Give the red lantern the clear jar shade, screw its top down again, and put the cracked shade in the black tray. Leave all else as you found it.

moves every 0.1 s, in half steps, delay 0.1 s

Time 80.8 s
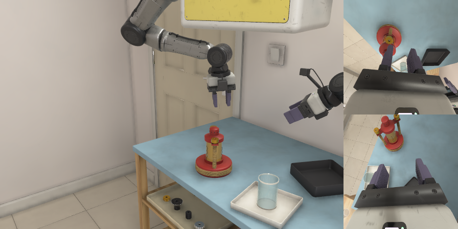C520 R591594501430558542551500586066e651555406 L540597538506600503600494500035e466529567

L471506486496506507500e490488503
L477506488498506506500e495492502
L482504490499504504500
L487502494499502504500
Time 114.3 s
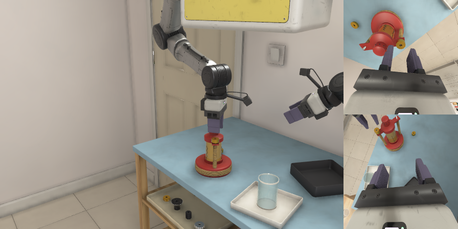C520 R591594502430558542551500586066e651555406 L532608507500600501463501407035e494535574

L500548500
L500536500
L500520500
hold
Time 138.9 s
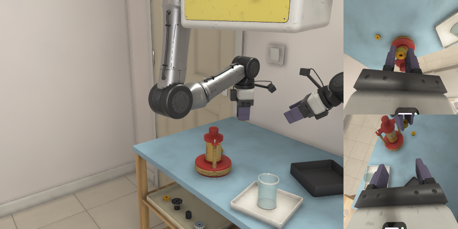C520 R591594502430558542551500586066e651555406 L561608529500600499495499400025e497573479

L515600512e511504512
L503606503e502502507
L500604500e503500510
L498598499e505502510
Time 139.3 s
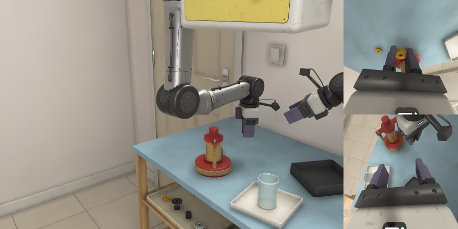C520 R591594501430558542551500586066e651555406 L565627532500600499495499400025e501574483

L496590499e509502511
L497570497e509502510
L500548500e508500509
L500532500
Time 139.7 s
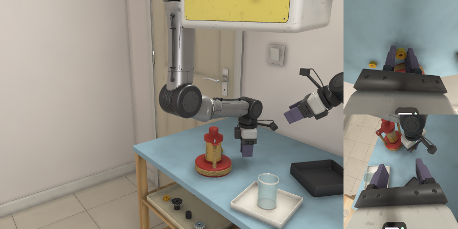C520 R591594501430558542551500586066e651555406 L565646532500600499495499400025e503574486

L498524499
hold
L501504498
hold
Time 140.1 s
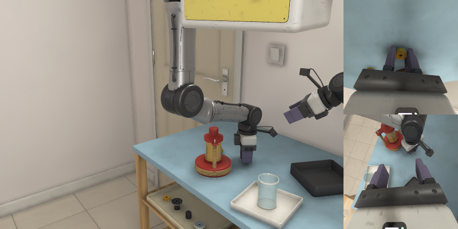C520 R591594502430558542551500586066e651555406 L565651532500600500495500400025e504574487

hold
L500502500500500500525
hold
hold
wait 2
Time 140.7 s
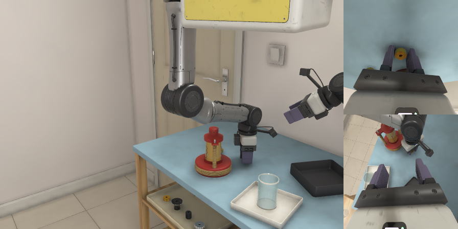C520 R591594501430558542551500586066e651555406 L565651532500600500495500400036e504574487

hold
hold
hold
L500484500
L500456500
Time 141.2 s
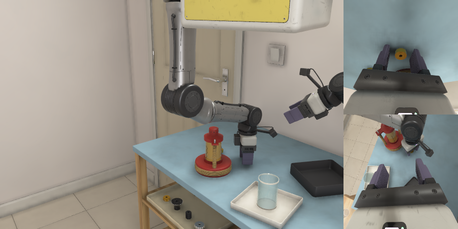C520 R591594502430558542551500586066e651555406 L565651532500600500495500400050e504574487

L500428500
L501406498e482498483
L500394500500498500500e484498486
L500390500e491498489
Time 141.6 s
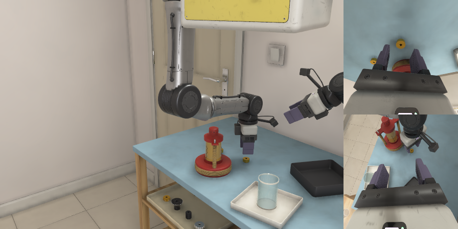C520 R591594501430558542551500586066e651555406 L565638532500600500495500400050e502574484

L498390499500496500500e499498489
L496388499499494502500e505498491
L477398492499492502500e494496485
L449416482499492502500e471492475
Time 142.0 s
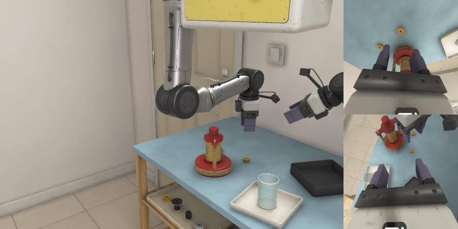C520 R591594501430558542551500586066e651555406 L565615532501600500498500400050e500574482

L419446470e439484462
L402476466e416474454
L398496465e405466450
L402504466e407460451
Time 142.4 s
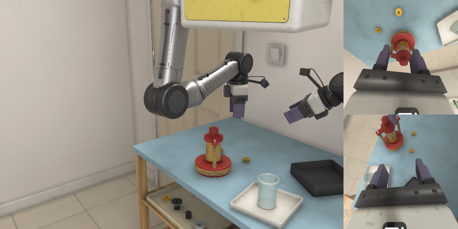C520 R591594502430558542551500586066e651555406 L551602527500600500501500400050e490570475

L419510472e421460458
L441520480e443466470
L466520488e467480480
Le486492491
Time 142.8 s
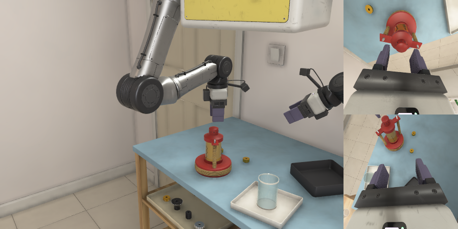C520 R591594501430558542551500586066e651555406 L534604521500600500501500400050e474563466

L496502499
hold
hold
L500518500
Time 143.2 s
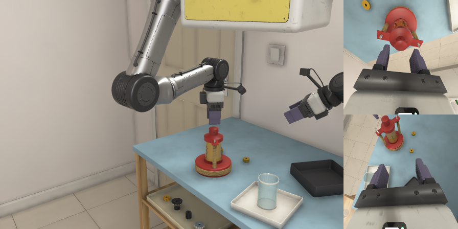C520 R591594502430558542551500586066e651555406 L532606521500600500501500400050e472561465

L502536501
L503542499
L502536501
L500528500
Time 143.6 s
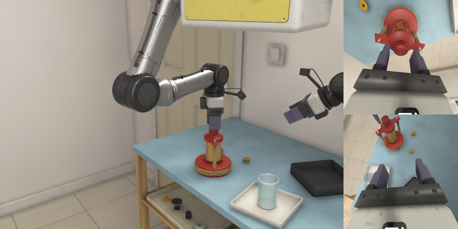C520 R591594501430558542551500586066e651555406 L532611521500600500501500400050e473562465

L500522500e497500503
L501514498e495500502
hold
hold
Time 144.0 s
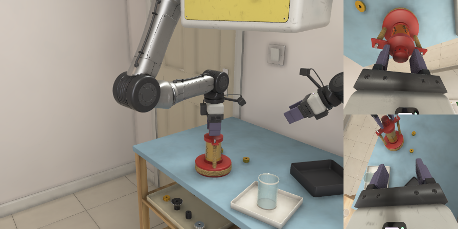C520 R591594501430558542551500586066e651555406 L532616521500600500501500400050e473562466

hold
L498500499500500500492
hold
L500500500
hold
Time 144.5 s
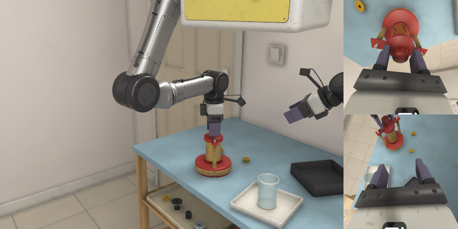C520 R591594501430558542551500586066e651555406 L532616520500600500501500400050e472562465

L500500500500500500492
L500500500500500500492
L500500500500500500492
L500500500500500500492
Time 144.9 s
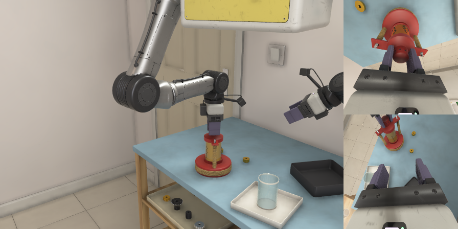C520 R591594501430558542551500586066e651555406 L532616521500600500501500400033e473562465

hold
L500500500500500500492
L500494500
L500484500
L500470500
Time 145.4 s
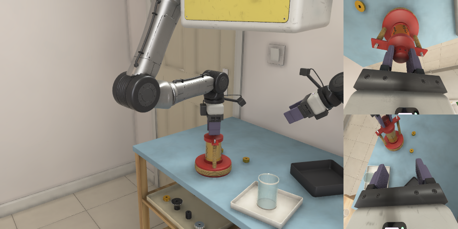C520 R591594501430558542551500586066e651555406 L532616521500600500501500400032e473562465

L499458502
L499462502
L500480500
hold
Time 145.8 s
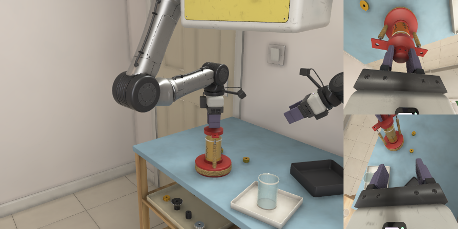C520 R591594502430558542551500586066e651555406 L532609521500600500501500400032e473561465

hold
hold
L501476504e496502507
R493500502500498500500 L498454512e497504516
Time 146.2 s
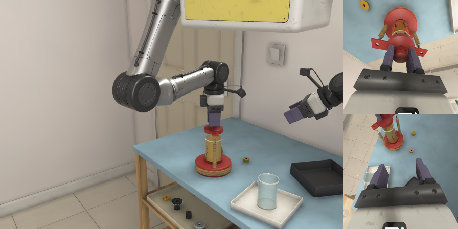C520 R591594501430558542551500586066e651555406 L532608521500600500501500400032e473561465

R461504514500492500500 L488452540500502500500e496512537
R428510526500484500500 L480470571500504500500e497520558
R404512535501480503500 L473484592500506500500e496522575
R398510537501478503500 L473494597500506500500e496518579
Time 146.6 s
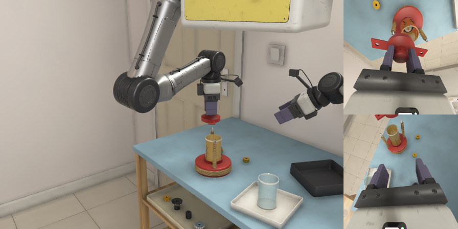C520 R581596505427557537545500590066e648558411 L529600531500600500499500400032e472564472

R395512534499478502500 L473500597500506500500e494514578
R395512534499478502500 L473500598502506501500e494510578
R397512534499478502500 L471500598502506501500e494506578
R399514535502478501500 L473500597500504500500e497502577
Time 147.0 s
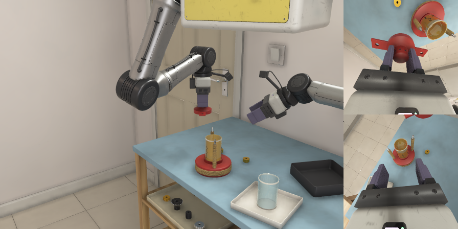C520 R559598512421556525530500595066e637564428 L524599551500600500495500400032e471567488

R404522533502478501500 L475500591500504500500
R412532529499480502500 L477500579500504500500
R441546518499488502500 L486500548500504500500
R472552507500494500500
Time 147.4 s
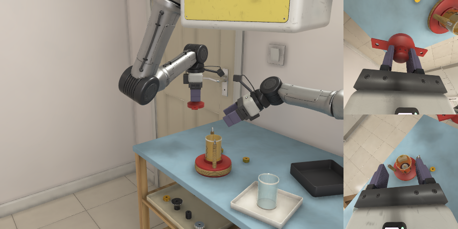C520 R540603519417555513515500599066e623567443 L519600568500600500492500400032e471567503

R494536500
hold
R501500503
R502500501
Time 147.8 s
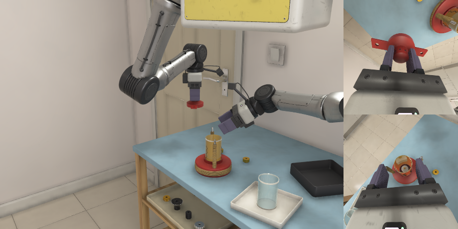C520 R538609520417555512514500599066e618568446 L519600569500600500491500400032e471567505

L500500500
hold
R497512501
R490532503
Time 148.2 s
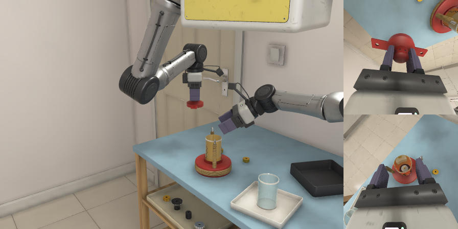C520 R538610520417555512514500599066e618568446 L519600569500600500491500400032e471567505

R480550504
R466560505
R462560506
R466550505
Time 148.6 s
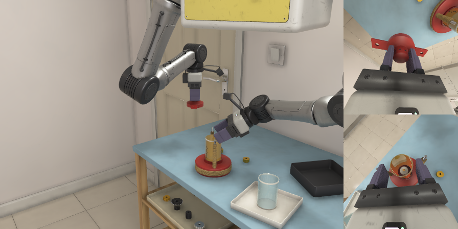C520 R533620521417555512514500599066e612569447 L519600569500600500491500400032e471567505

R473538504
R482528502
R487518502
hold
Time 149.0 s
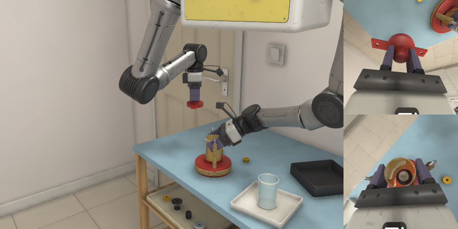C520 R528628521417555512514500599066e603569450 L519600569500600500491500400032e471567505

hold
R500500500
hold
R500500500500500500496
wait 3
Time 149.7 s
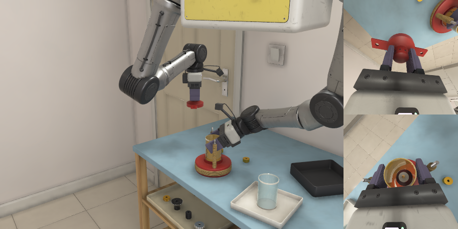C520 R528628521417555512514500599066e602569450 L519600569500600500491500400032e471567505

hold
R500500500500500500496
hold
R500500500500500500496
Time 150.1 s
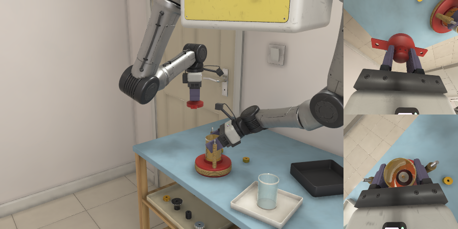C520 R528628521417555512514500599058e602569450 L519600569500600500491500400032e471567505

hold
R500500500500500500496
R500492500
R500478500e519500500
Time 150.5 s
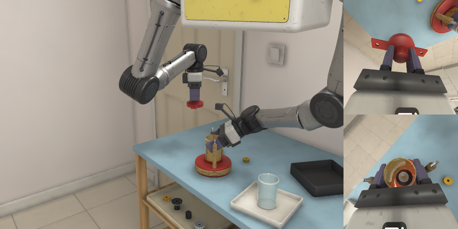C520 R528628521417555512514500599057e602569450 L519600569500600500491500400032e471567505

R500454500
R499430502
R500410500
R499396502
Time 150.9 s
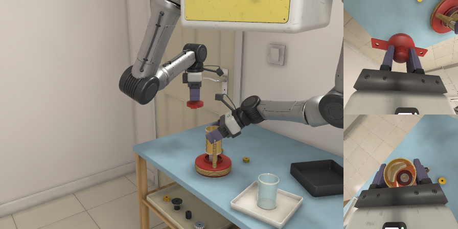C520 R528617521418555512514500599057e607569450 L519600569500600500491500400032e471567505

R511396498500504500500
R532406492500512500500e553494480
R561438483499522502500e561498453
R587478479499532502500e560504425
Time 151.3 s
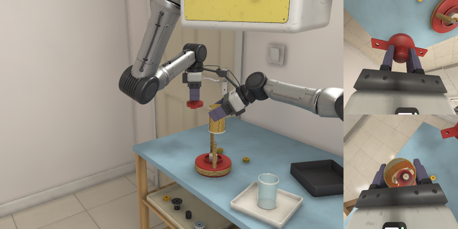C520 R532597520419556517520500598057e616568448 L519600569500600500491500400032e471567505

R601506476499538502500e554506404
R607516473500540500500e548502398
R607514473500540500500e541496400
R607514473500538500500e536494402
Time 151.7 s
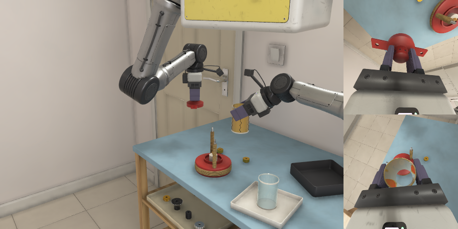C520 R553597515426555537545500589057e628568430 L519600569500600500491500400032e471567505

R607514473500538500500e531490405
R608516474500540500500e523486409
R608514474500540500500e518482411
R607514473500540500500e513482418
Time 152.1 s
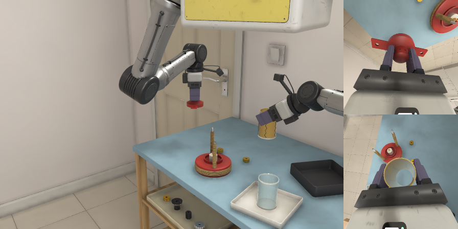C520 R575600510439555557568500573057e634566410 L519600569500600500491500400032e471567505

R609514472501540498500
R609514472501540498500
R609516472500538500500
R609516472502538501500e485486438
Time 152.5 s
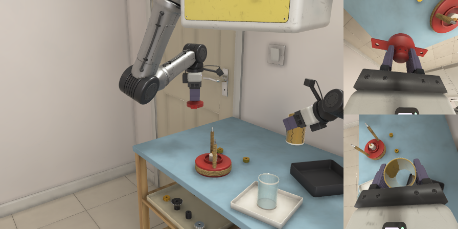C520 R598603504457555571586500551057e636562394 L519600569500600500491500400032e471567505

R602530474500536500500e473494449
R587556475500532500500e478500467
R561572483501524498500e491502490
R532576492
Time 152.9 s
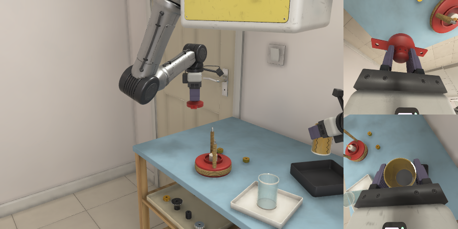C520 R617611498475555580595501530057e633560384 L519600569500600500491500400032e471567505

R511558499500504500500
R502528501
hold
R499500497498500499500
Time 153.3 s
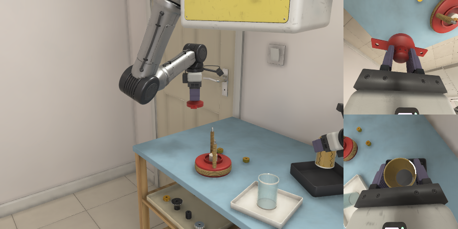C520 R620620498478555581596500526057e635560386 L519600569500600500491500400032e471567505

hold
hold
hold
R499522502
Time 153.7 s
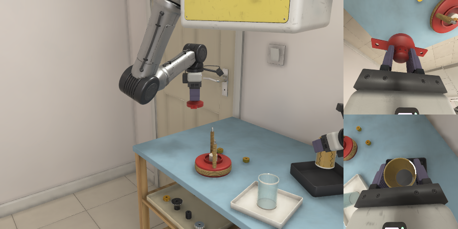C520 R620620497478555580596500526057e634560386 L519600569500600500491500400032e471567505

R499544502
R499554502
R500552500
R501544498500500500500
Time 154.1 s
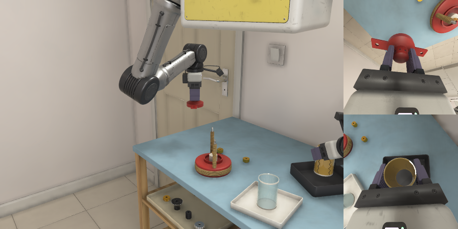C520 R620629498478555580596500526057e637561390 L519600569500600500491500400032e471567505

R503532499
R503524499
R500518500
R500510500
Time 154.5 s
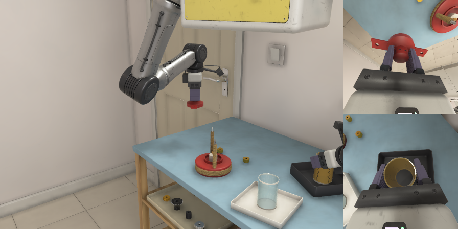C520 R620635498478555581596500526057e643559397 L519600569500600500491500400032e471567505

R500504500
hold
hold
R500502500500500500531
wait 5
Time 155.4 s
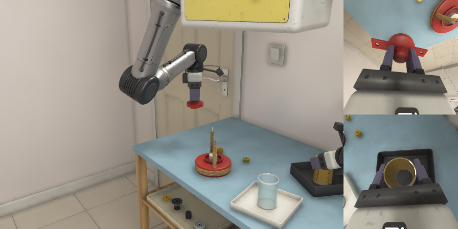C520 R620636498478555581596500526057e645558399 L519600569500600500491500400032e471567505

hold
hold
hold
hold
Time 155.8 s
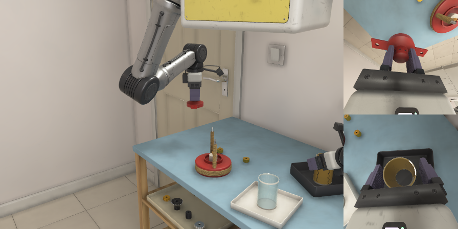C520 R620636498478555581596500526086e645558399 L519600569500600500491500400032e471567505

R499496496
R503476484
R507450468
R512426451
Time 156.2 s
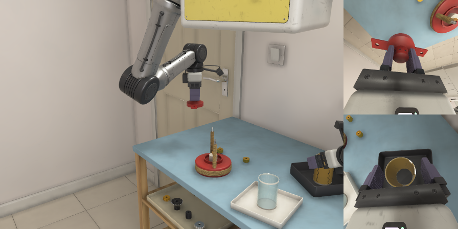C520 R620633496478555581596500526088e644558396 L519599569500600500491500400032e471567505

R511412443e477472401
R494414439500492500500e501456416
R465428437500482500500e518450434
R428456439500470500500
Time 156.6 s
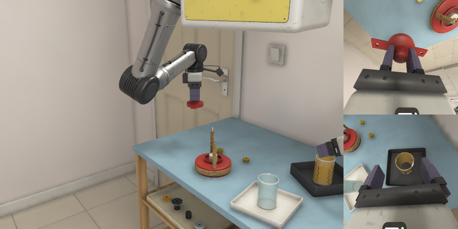C520 R620616484475556579595500530088e639553377 L519600569500600500491500400032e471567505

R404482446500464500500
R394496451500460500500
R390498450500460500500
R391498448498460499500
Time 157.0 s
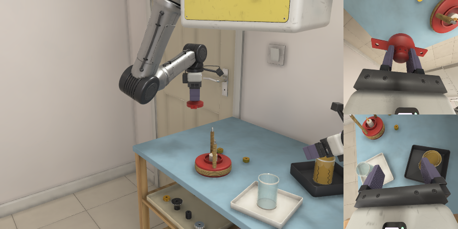C520 R601613473457556571585500553088e643547372 L519600569500600500491500400032e471567505

R391500448498460499500e507504511
R394502451499460502500e503510516
R404508452500462500500e497514516
R426524462498472499500e491518520
